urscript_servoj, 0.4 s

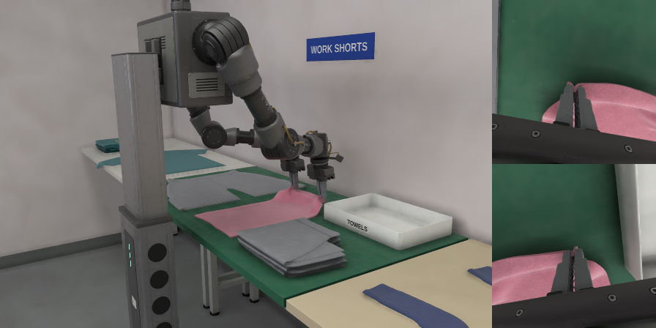R joints 28 -5 -23 60 -26 -81 49, 566 -73 61, 12 0 -99, 0 -100 0, 4. L joints 23 -5 -20 67 -7 -84 27, 559 100 61, 12 0 -99, 0 -100 0, 5. Torso joints 945. Base. Camera -533 -1414 566, 48 85 -21, 87 -50 -3
servoj([0.4973, -0.0863, -0.3986, 1.0441, -0.4583, -1.4056, 0.8544]) # right
rq_move(245) # right
servoj([0.4075, -0.0925, -0.3467, 1.1656, -0.1213, -1.4609, 0.4785]) # left
rq_move(245) # left
set_torso([0.945])
set_base([0.000, 0.000, 0.0000])

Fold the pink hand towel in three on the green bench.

servoj([0.3250, 0.0211, -0.5319, 1.4772, -0.4332, -1.4883, 0.9614]) # right
rq_move(255) # right
servoj([0.2495, 0.0287, -0.5177, 1.5567, -0.0580, -1.5064, 0.5766]) # left
rq_move(255) # left
set_base([0.000, 0.000, 0.0001])
